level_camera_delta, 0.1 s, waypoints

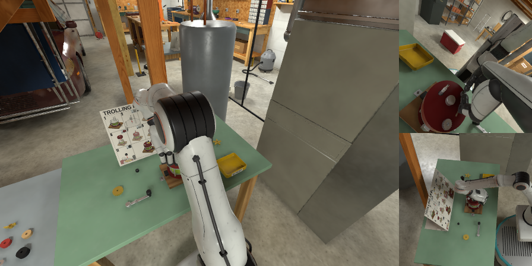R -104 585 511, 3 100 -4, 64 -5 -77, 1, tips 24 50 155, 26 82 157, 9 62 100, -14 58 89, -30 56 80. Base. Camera 722, 0 63 77, 100 0 0

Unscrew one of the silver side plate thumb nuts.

R502501500501446500499t501506497i501492496m500500498r500501497l500500498 B500499500
